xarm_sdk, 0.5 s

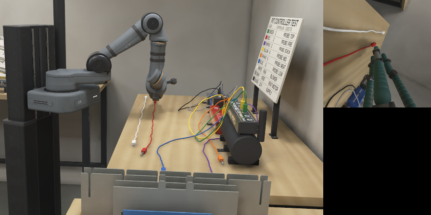R 312 469 916, -31 83 -47, -89 -8 44, 28. Base. Camera 1033 -1457 1347, -33 92 -23, 94 34 3
arm.set_servo_cartesian([312.1, 469.1, 916.3, 136.6, 50.1, -120.7])
arm.set_gripper_position(183)
base.move(0.0, 0.0, 0.0)

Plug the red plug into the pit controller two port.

arm.set_servo_cartesian([311.5, 470.9, 905.8, 136.8, 50.1, -120.5])
